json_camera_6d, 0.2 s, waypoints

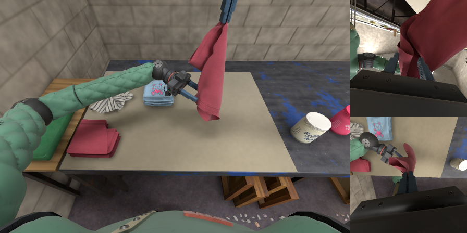R 142 -280 432, 0 54 84, 97 -21 14, 3. L 95 -90 634, 80 56 -22, 58 -64 50, 49. Base. Head 0 52. Camera 1521, 0 -61 -79
{"right": {"position": [0.142, -0.280, 0.432], "rotation": [-0.252, -0.814, 0.523, 0.968, -0.212, 0.137], "gripper": 0.003}, "left": {"position": [0.095, -0.090, 0.634], "rotation": [-0.142, 0.527, 0.838, 0.581, -0.641, 0.502], "gripper": 0.049}, "base": [0.000, 0.000, 0.000], "head": [-0.001, 0.899]}

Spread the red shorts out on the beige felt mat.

{"right": {"position": [0.142, -0.280, 0.432], "rotation": [-0.253, -0.813, 0.524, 0.967, -0.213, 0.136], "gripper": 0.005}, "left": {"position": [0.094, -0.089, 0.633], "rotation": [-0.130, 0.516, 0.847, 0.670, -0.584, 0.459], "gripper": 0.049}, "base": [0.000, 0.000, 0.000], "head": [-0.001, 0.899]}
